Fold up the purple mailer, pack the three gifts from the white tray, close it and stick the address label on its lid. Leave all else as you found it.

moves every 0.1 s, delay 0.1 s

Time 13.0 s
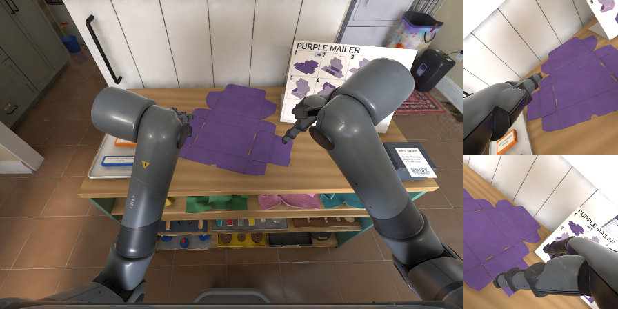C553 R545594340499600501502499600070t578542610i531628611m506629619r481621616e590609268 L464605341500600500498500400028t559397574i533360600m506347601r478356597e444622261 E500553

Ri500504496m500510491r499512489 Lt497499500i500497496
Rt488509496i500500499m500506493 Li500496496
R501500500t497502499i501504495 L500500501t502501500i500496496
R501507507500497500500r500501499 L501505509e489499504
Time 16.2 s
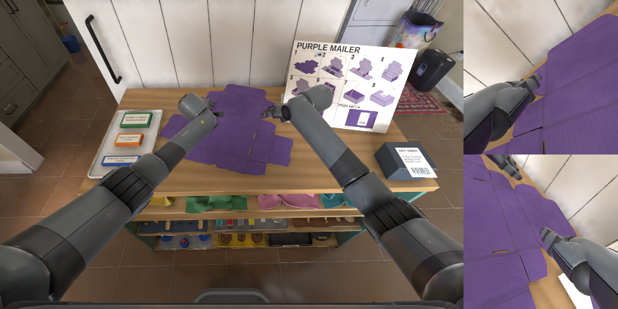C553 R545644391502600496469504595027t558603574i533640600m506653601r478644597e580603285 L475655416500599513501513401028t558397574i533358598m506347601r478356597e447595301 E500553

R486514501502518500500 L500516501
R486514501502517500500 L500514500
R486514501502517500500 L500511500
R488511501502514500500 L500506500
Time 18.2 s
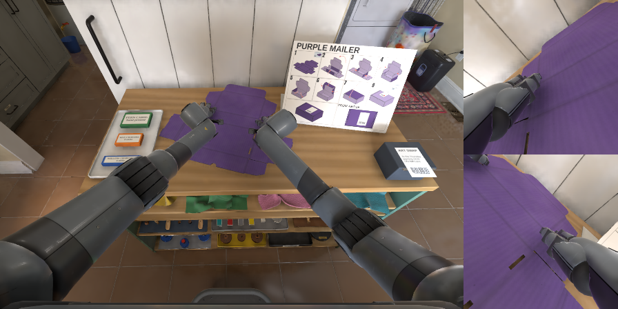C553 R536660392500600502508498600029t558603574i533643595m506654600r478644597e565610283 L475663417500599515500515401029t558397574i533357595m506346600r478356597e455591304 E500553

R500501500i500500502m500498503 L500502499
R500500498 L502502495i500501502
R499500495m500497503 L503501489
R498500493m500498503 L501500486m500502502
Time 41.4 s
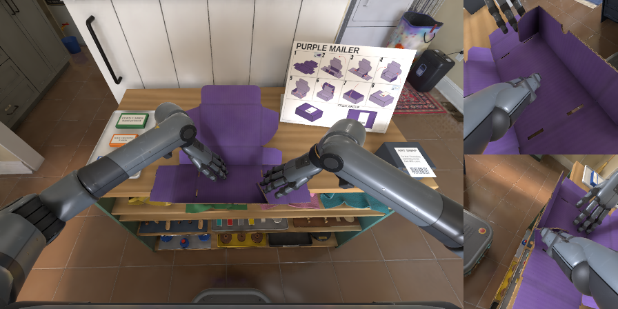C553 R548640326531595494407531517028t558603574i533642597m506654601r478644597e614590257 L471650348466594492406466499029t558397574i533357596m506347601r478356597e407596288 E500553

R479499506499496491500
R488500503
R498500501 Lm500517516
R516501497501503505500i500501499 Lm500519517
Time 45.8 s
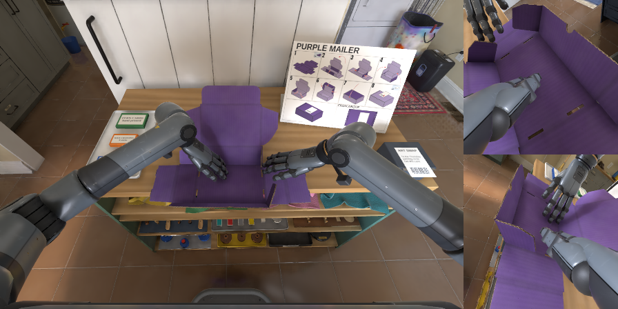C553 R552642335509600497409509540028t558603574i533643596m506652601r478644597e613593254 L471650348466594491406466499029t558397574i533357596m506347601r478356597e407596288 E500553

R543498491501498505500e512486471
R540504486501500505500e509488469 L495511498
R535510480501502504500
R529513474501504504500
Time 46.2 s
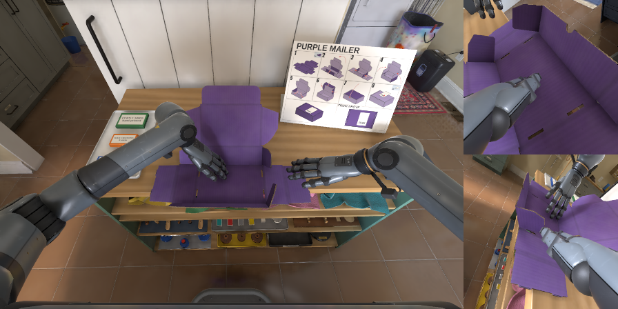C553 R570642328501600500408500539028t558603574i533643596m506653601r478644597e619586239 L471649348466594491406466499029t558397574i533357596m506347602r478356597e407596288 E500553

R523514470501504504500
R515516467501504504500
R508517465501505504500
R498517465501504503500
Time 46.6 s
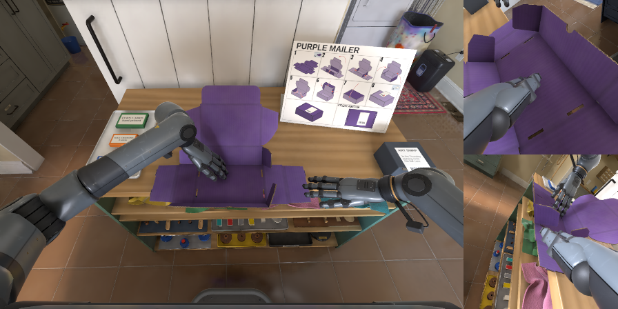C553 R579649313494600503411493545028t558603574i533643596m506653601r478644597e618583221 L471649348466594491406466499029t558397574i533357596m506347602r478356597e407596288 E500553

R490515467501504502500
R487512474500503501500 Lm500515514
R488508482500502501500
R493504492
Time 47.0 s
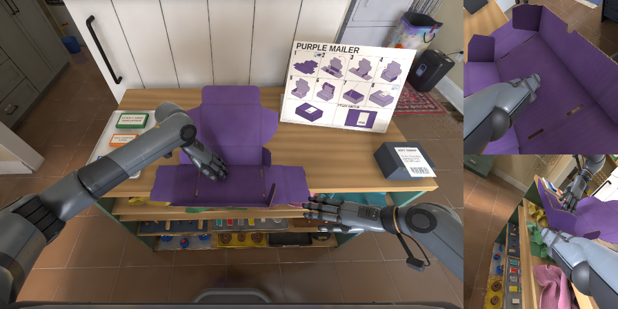C553 R575654300491599506413490549028t558603574i533643596m506653601r478644597e613582206 L471649348466594491406466499029t558397574i533357596m506347601r478356597e407596288 E500553

hold
R499501502
hold
R499502501
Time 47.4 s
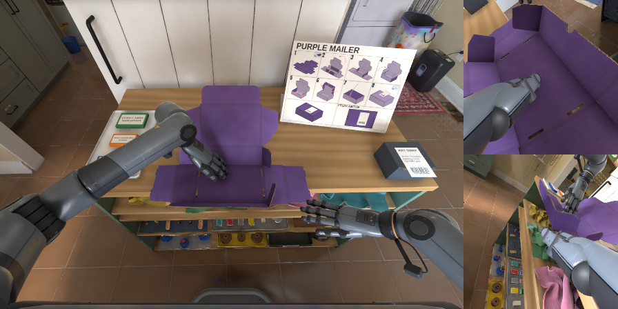C553 R573655299491599506414489550028t558603574i533643596m506653601r478644597e612581204 L471649348466594491406466499029t558397574i533357596m506347602r478356597e407596288 E500553

R497506495500504501500
R495513490501507502500
R495522489501508502500
R495528492501507501500
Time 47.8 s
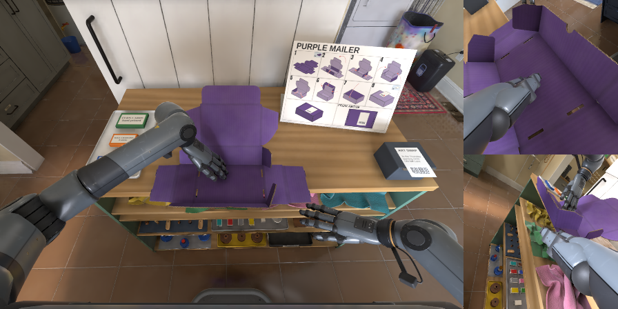C553 R572659296489599507418487555028t558603574i533643596m506653601r478644597e610582200 L471649348466594491406466499029t558397574i533357596m506347601r478356597e407596288 E500553

R496529502500504501500
R498525512
R498514523
R497501529501500499500
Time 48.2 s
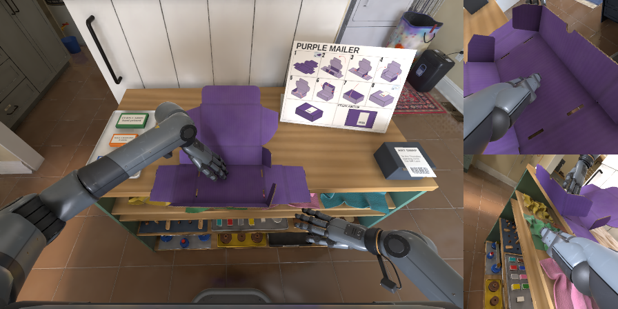C553 R570670297488599508421486559028t558603574i533643596m506653601r478644597e606588201 L471649348466594492406466499029t558397574i533357596m506347602r478356597e407596288 E500553

R499485522503498498500
R502473511505495498500
R505473510507491497500
R508481516509488496500
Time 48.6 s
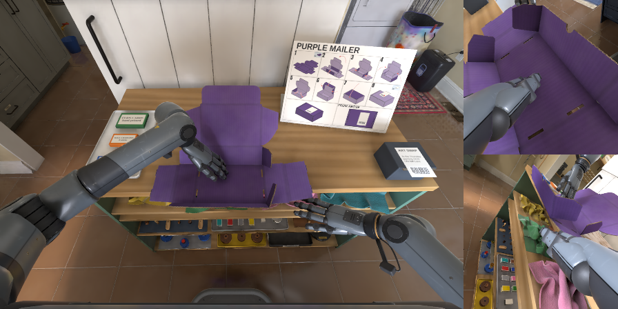C553 R571662305491599513417485554028t558603574i533643596m506653601r478644597e609589206 L471649348466594491406466499029t558397574i533357596m506347601r478356597e407596288 E500553

R507487527509486497500
R504490535506485498500
R503490539503486498500m500501498
R502488539500488499500m500501498 L494511498m500514514
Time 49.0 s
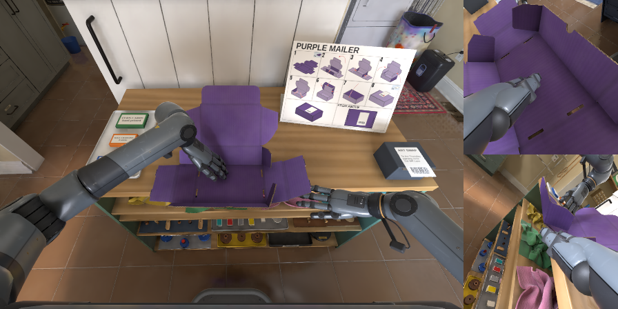C553 R574656317492597522407484533028t558603574i533643596m506652603r478644597e613589215 L471649348466594492406466499029t558397574i533357596m506347602r478356597e407596288 E500553

R500485537497490500500m500501498 L495511498
R494483534495491500500
R482484524492493499500 Lm499514513
R470486513490496497500 Lm499513513
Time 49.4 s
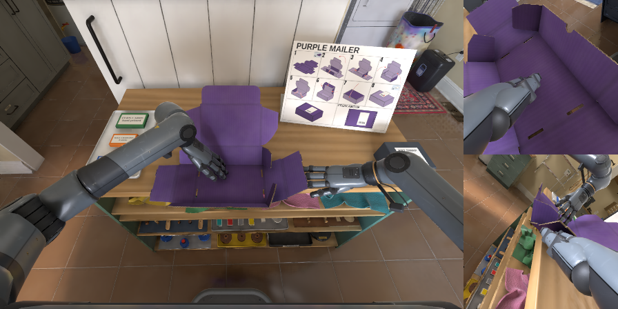C553 R573650332490598516403487519027t558603574i533643596m506651603r478644597e616591235 L471649348466594492406466499029t558397574i533357596m506347601r478356597e407596288 E500553

R463490505489498496500
R461494502490499495500 Lm499514513
R467497501494500494500m500503497 Lm499513512
R480499501498500494500
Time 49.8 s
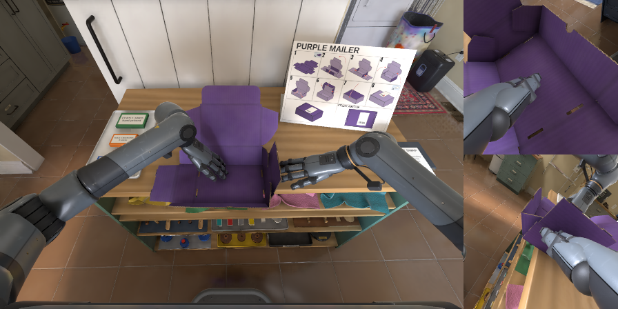C553 R557645333495600501402495517029t558603574i533643596m506654599r478644597e615592249 L471649348466594491406466499029t558397574i533357596m506347601r478356597e407596288 E500553

R507496501500500498500m500499501 Lm499515513
R532491501500500502500m500498503
R544486500m500499501
R543482501500500499500 Lm499516515
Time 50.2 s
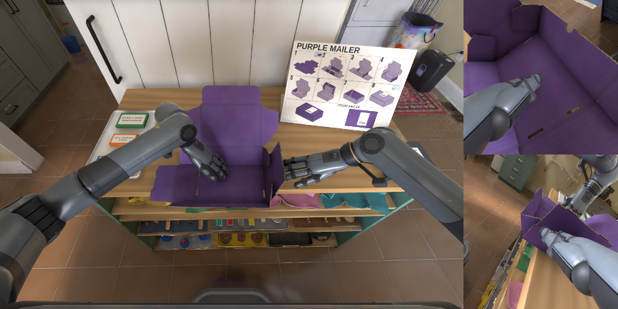C553 R564642333497600501402496517028t558603574i533643596m506654601r478644597e616589249 L471650348466594491406466499029t558397574i533357596m506347600r478356597e407596288 E500553

R533474502499500496500 Lm499514514
R521467502498500493500
R507460503498501490500 Lm499515515
R498459504498502488500
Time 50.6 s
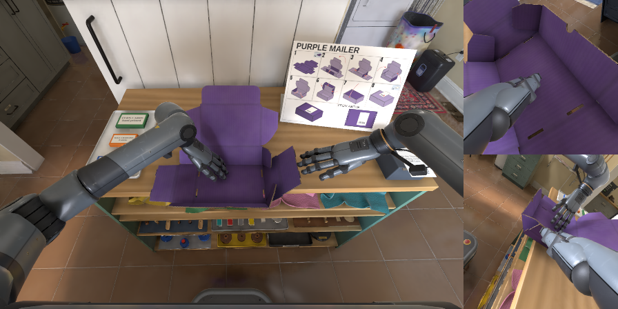C553 R577629333504600500402504517028t558603574i533643596m506653601r478644597e621581246 L471649348466594491406466499029t558397574i533357596m506347601r478356597e407596288 E500553

R497474504498501491500
hold
hold
hold
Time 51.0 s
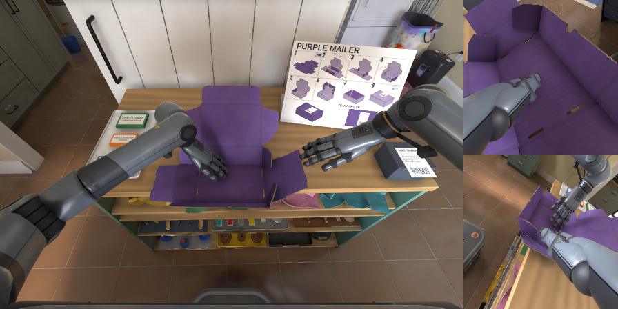C553 R576620333514599498403514518028t558603574i533643596m506653601r478644597e623575250 L471649348466594491406466499029t558397574i533357596m506347601r478356597e407596288 E500553

R476499504498501493500
R453497506497501487500
R443497508498501485500
R444501508498501486500 Lm499515513
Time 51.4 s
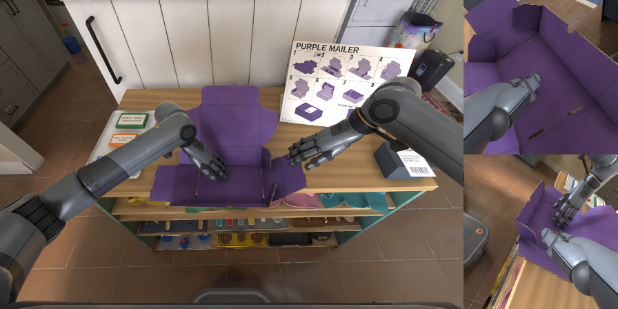C553 R564619335526596494406527519028t558603574i533643596m506653601r478644597e621575258 L471649348466594492406466499028t558397574i533357596m506347602r478356597e407596288 E500553

R450512507498500490500 Lm499514513
R458524507499500495500 Lm499515513
R469537506500500498500 Lm499515514
R479545505500500499500 Lm499515514
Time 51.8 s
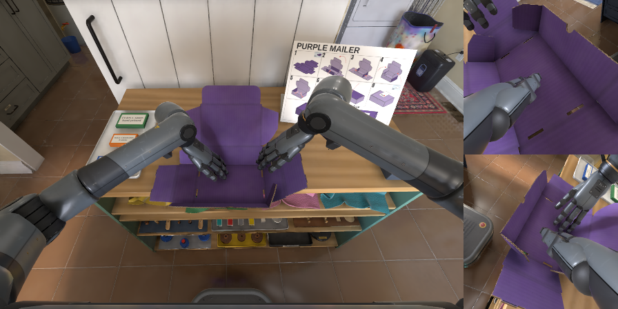C553 R544626337539592492410540519028t558603574i533643596m506653601r478644597e610582276 L471649348466594491406466499029t558397574i533357596m506347601r478356597e407596288 E500553

R488541504 Lm499515514
R494533503 Lm499515514
R498528502 Lm499515514
R500525501 Lm499515514
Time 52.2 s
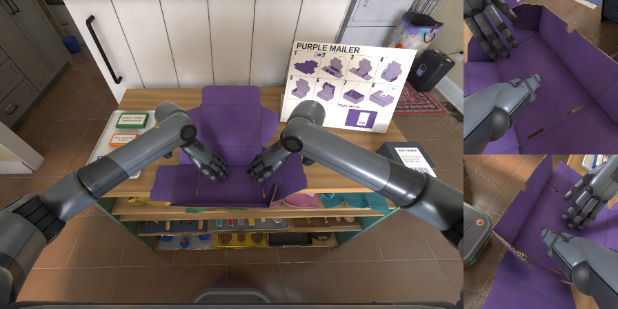C553 R539642338540591491411541519028t558603574i533643596m506653601r478644597e605589278 L471649348466594491406466499029t558397574i533357596m506347601r478356597e407596288 E500553

R500520501 Lm499515514
R500516501 L495509498m499515514
R500512501 L495501498m499515514
R501511501m500499501 L493492496498499507500m499515514
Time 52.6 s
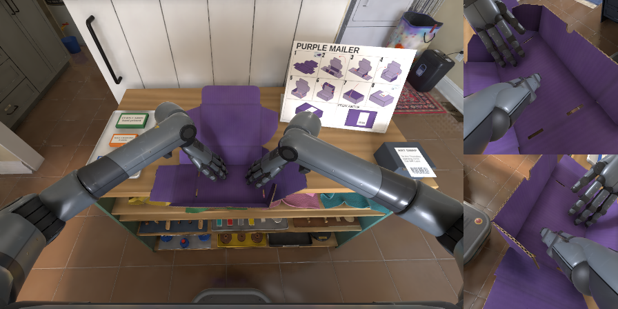C553 R538648339539592492410539519028t558603574i533643596m506653600r478644597e603591277 L470649348466593491406465499029t558397574i533357596m506347601r478356597e407596288 E500553

L481486488501496504500m499513512
Rm500499502 L467483480504493500500m499506505
R499506500 L461484476506492496500m500493494
R499506499 L459488476506492493500m500488489
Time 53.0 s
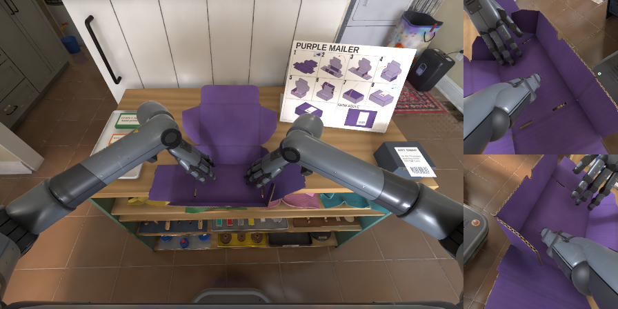C553 R538649339536593494409537519029t558603574i533643596m506656598r478644597e604592275 L461642341466594493407466491022t558397574i533357596m506361615r478356597e398594281 E500553

Rm500496505 L457495479504494492500m500488489
Rm500496506 L456501482503495491500m500492492
R501506499m500495506 L455506485503496490500
R501506499 L454510486502497490500
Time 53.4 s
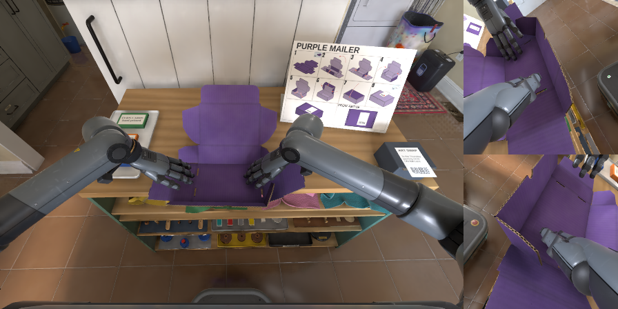C553 R538649339536593494409536519029t558603574i533643596m506656598r478644597e604592275 L442641332480598497404480480028t558397574i533357596m506348602r478356597e383589259 E500553

Rm500496505 L454513487501497490500
Rm500495506 L458515486501497489500
Rm500494507 L471516477502498490500
Rm500493508 L485516466502498492500
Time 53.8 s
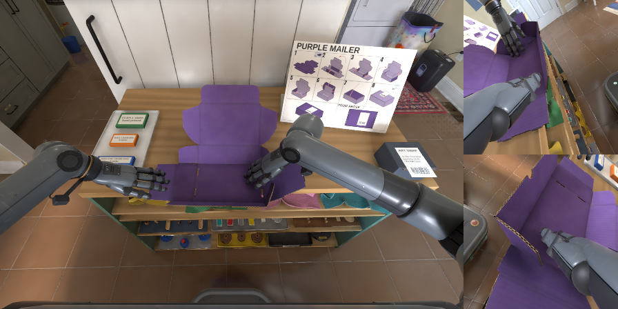C553 R538649339536593494409536519029t558603574i533643596m506655599r478644597e604592275 L424646326497600499403497475029t558397574i533357596m506347601r478356597e378583242 E500553

L499514459501498494500
Rm500494507 L508512457501498496500
L514510458500499497500
Rm500493507 L516508461500499498500
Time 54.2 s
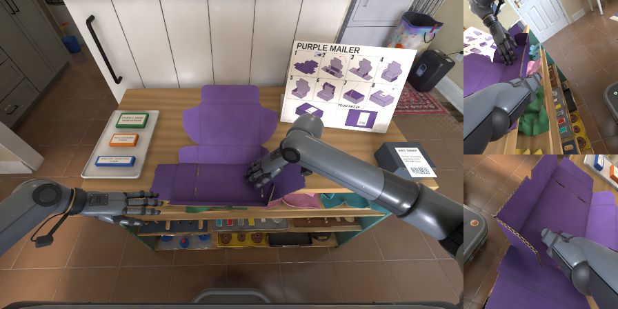C553 R538649339536593494409536519029t558603574i533643596m506655599r478644597e604592275 L425652308506600502404506472029t558397574i533357596m506347601r478356597e379581223 E500553

L510505477
Rm500492508 L503502493
Rm500492509
L500501502
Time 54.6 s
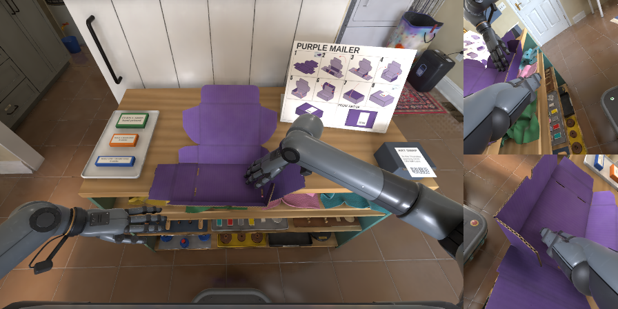C553 R538649339536593494409536519029t558603574i533643596m506654599r478644597e604592275 L428654299507600502404507472029t558397574i533357596m506347601r478356597e381578213 E500553

R503507499m500492509
R503510499
R503512499m500491510
R503512498
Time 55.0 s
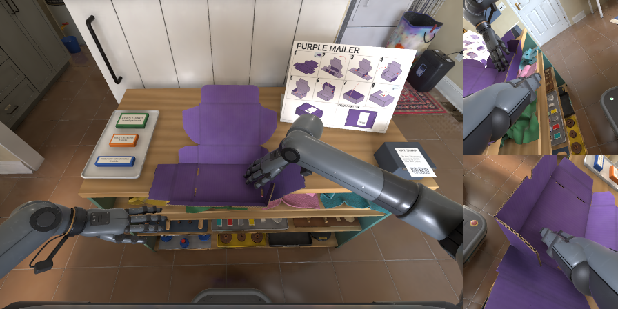C553 R538650339535593494409536519029t558603574i533643596m506654600r478644597e604592275 L428654299507600502404507472029t558397574i533357596m506347601r478356597e381578214 E500553

hold
R502511499m500490511
Rm500489511 L499501501
Rm500489511
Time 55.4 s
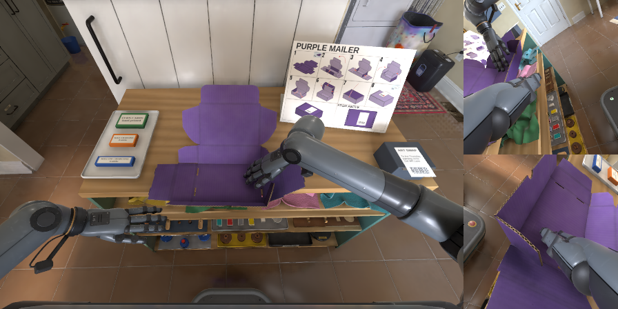C553 R538650339534594495408534519029t558603574i533643596m506654600r478644597e604592275 L428654299507600502404507472029t558397574i533357596m506347601r478356597e380578214 E500553

Rm500489511 L501501502
L509504504499502501500
Rm500489511 L517507507499504502500
L523505512499504502500
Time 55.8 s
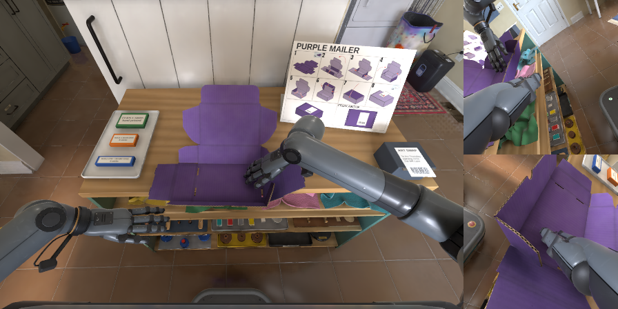C553 R538650339534594495408534520028t558603574i533643596m506653600r478644597e605592275 L430655300506600501404506474029t558397574i533357596m506347601r478356597e380579215 E500553

L524501519499503502500
Rm500489512 L514493527500500502500
L504486532500498501500r500501501
L502483534499498503500
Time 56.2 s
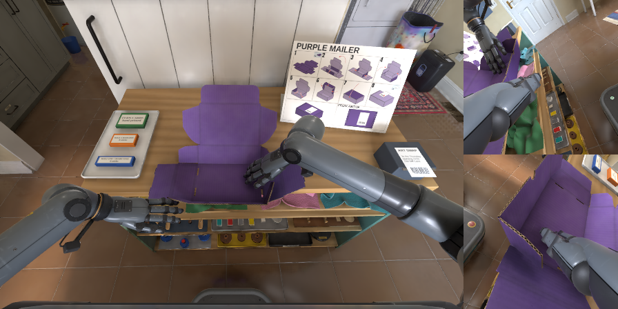C553 R538650339533594495408534519028t558603574i533643596m506653601r478644597e604592275 L438653308502600501403503476029t558397574i533357596m506347601r478357598e379584225 E500553

L506482535498500507500r500500501
Rm500490510 L510482534498503509500
L515483532498505510500r500498498
L520483526497506512500
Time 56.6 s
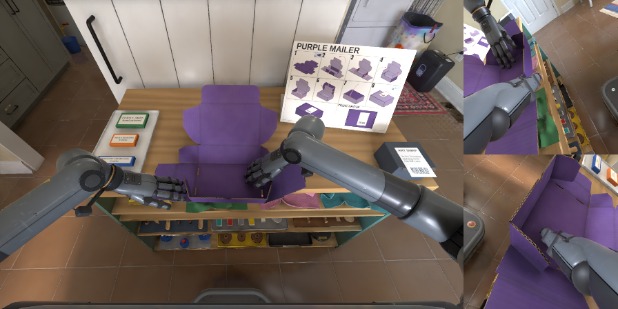C553 R538650339533594495408534520028t558603574i533643596m506653602r478644597e605592275 L441645322491600498403491479028t558397574i533357596m506349603r478357599e379586241 E500553

Rm500490510 L524484520497506514500
L527488515497506516500
L528493512497506516500
L525497510498505513500
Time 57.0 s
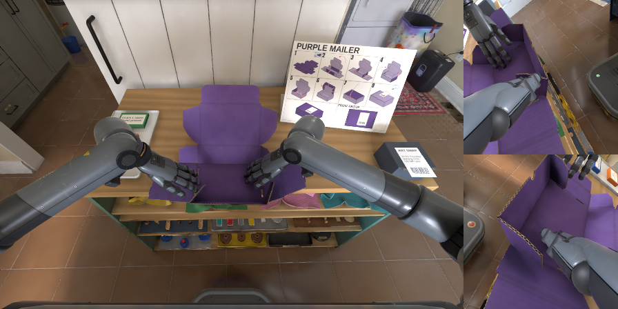C553 R538650339533594495408534520028t558603574i533643596m506653601r478644597e605592275 L451639329469595496406468489028t558397574i533358597m506347601r478356597e384588262 E500553

Rm500489511 L520500506499503509500i500499498
L511501503500502504500
L500501501500500500500
L481502498501497494500i500499500
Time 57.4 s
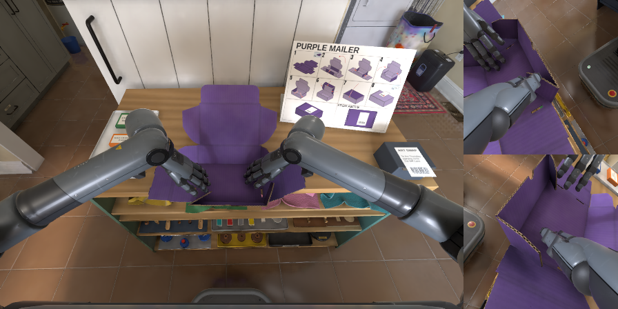C553 R538650339533594495408534519028t558603574i533643596m506653601r478644597e604592274 L457638331458591497410458493029t558397574i533357596m506347601r478356597e390591274 E500553

L465503496501494488500
Rm500488512 L456506496502492485500
L454510499503492485500e482488454
L457513507503491488500i500501501e491495465
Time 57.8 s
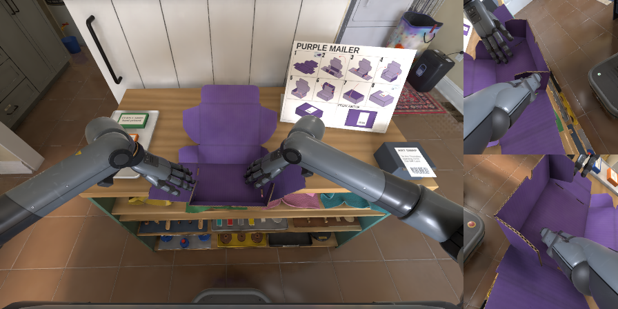C553 R538650339533594495408534520028t558603574i533643596m506653601r478644597e605592275 L443640329475597496405475483029t558397574i533356596m506347601r478356597e382586260 E500553

L461515517502490490500
L467513529501490493500
L473511538501490497500
L478510543501492499500
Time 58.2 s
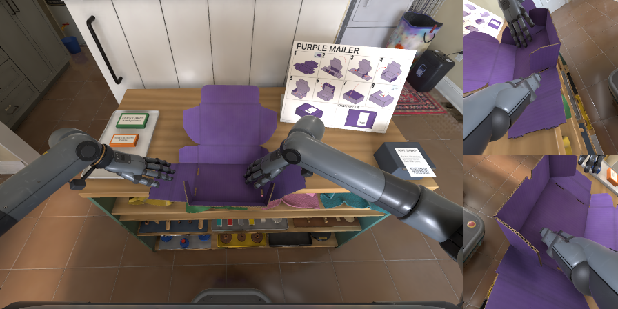C553 R538650339533594495408534520028t558603574i533643596m506653601r478644597e604592275 L427645338489599496406489468029t558397574i533357597m506347601r478356597e380586251 E500553

L482511543500495500500
L490512544
L499513546500499500500
L507514546
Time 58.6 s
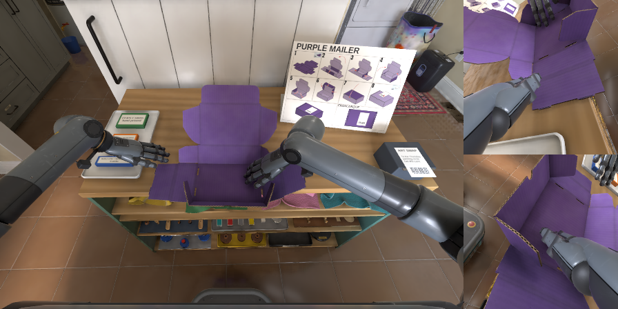C553 R538650339533594495408534520028t558603574i533643596m506653601r478644597e605592275 L422650356491599495408490462029t558397574i533357597m506347601r478356597e385590264 E500553

L514513542
L524510527
Rm500488512 L530506512
L520503503
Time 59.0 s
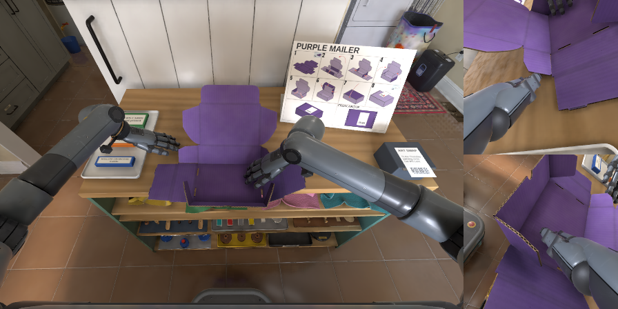C553 R538650339533594495408533519028t558603574i533643596m506653601r478644597e604592274 L430655370491599495408490462029t558397574i533357597m506347601r478356597e396593279 E500553

hold
hold
hold
L501502502
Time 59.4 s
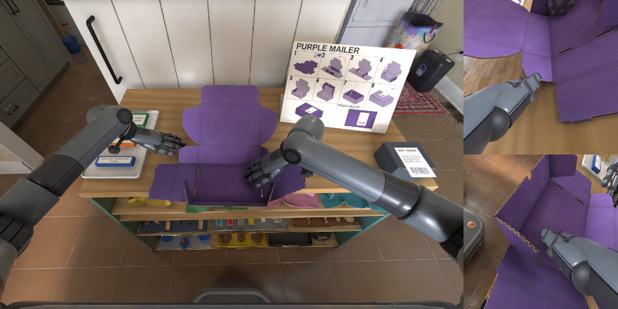C553 R538650339533594495408534520028t558603574i533643596m506653601r478644597e605592275 L433655370491599496408490462029t558397574i533357597m506347601r478356597e397594280 E500553

hold
L504499497
L509496489
L509491482501500499500
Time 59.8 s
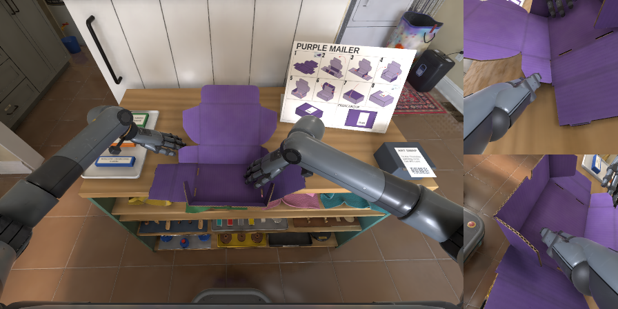C553 R538650339533594495408534519028t558603574i533643596m506653601r478644597e604592274 L434654369491599496408490462029t558397574i533357597m506347601r478356597e397594279 E500553

L506484478501500498500
L507482476500501498500i500499499
L512484475500501498500i500499498
L517487475
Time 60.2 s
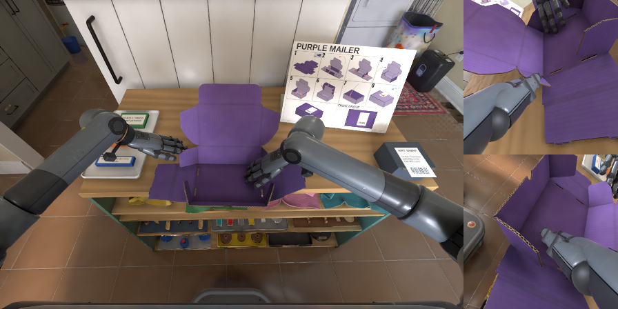C553 R538650339533594495408534520028t558603574i533643596m506653601r478644597e605592275 L438647358493600498408492462029t558397574i533357596m506347601r478356597e391594270 E500553

L519490474499500500500i500499498
L521493477499500501500i500499499
L525496484499500501500
L529499494498500502500
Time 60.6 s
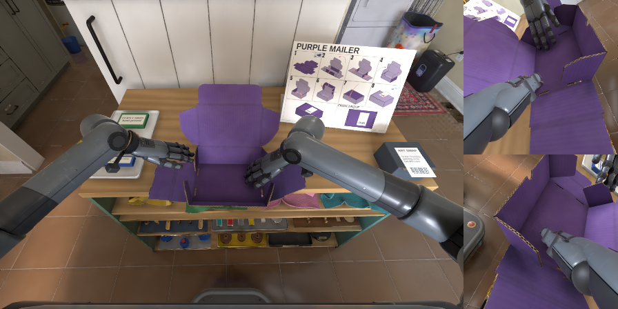C553 R538650339533594495408534520028t558603574i533643596m506653601r478644597e605592275 L446643347492600498408492461029t558397574i533357596m506347601r478356597e387593263 E500553

L533502504497501503500
L532504507497501504500i500501501
L525506505498500505500
L515505503499500504500
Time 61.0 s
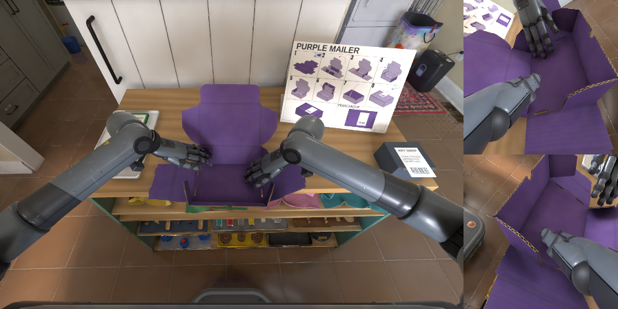C553 R538650339533594495408534520028t558603574i533643596m506653601r478644597e604592274 L459643346487599494409486462028t558397574i533357596m506347602r478356597e392596268 E500553

L506503502499500502500
L492500496500501499500
L474498485501502496500
L461496479502503495500
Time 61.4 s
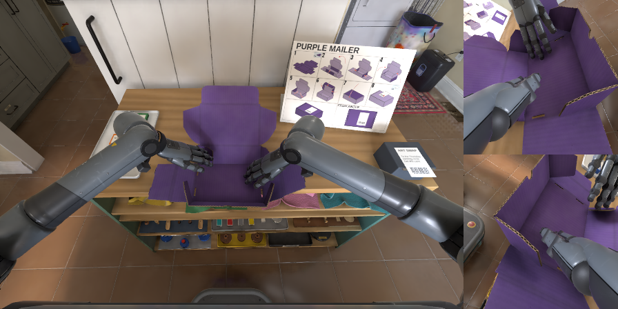C553 R538650339533594495408533519028t558603574i533643596m506653601r478644597e604592274 L459643345486599495408485463029t558397574i533358597m506345600r478356597e393596270 E500553

Rm500487512 L455497479502503495500
L454498484501503495500m500502502
L454498491501503495500
L457501491501501495500
